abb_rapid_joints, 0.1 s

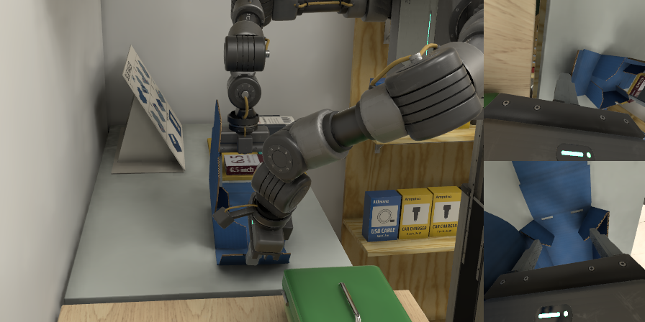R joints 91 3 -111 90 -69 1 88, 488 -30 958, 0 0 -100, -100 1 0, 93. L joints 86 56 -116 103 -35 5 -44, 503 295 933, 15 -46 -87, -1 -88 47, 0. Torso joints 847. Camera 644 1407 1515, -10 -94 -33, -99 10 1
T_ROB_R: MoveAbsJ [90.7,2.6,-110.8,90.5,-69.0,0.7,88.4], vmax, fine, tool0;
T_ROB_R: g_MoveTo 93.2;
T_ROB_L: MoveAbsJ [85.5,55.5,-116.5,102.6,-35.0,4.8,-43.9], vmax, fine, tool0;
T_ROB_L: g_MoveTo 0.0;
Set_torso [846.9];

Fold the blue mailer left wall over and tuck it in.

T_ROB_R: MoveAbsJ [90.0,2.7,-111.3,89.9,-68.5,0.4,87.8], vmax, fine, tool0;
T_ROB_R: g_MoveTo 93.5;
T_ROB_L: MoveAbsJ [84.8,56.2,-116.8,103.4,-31.1,4.4,-43.6], vmax, fine, tool0;
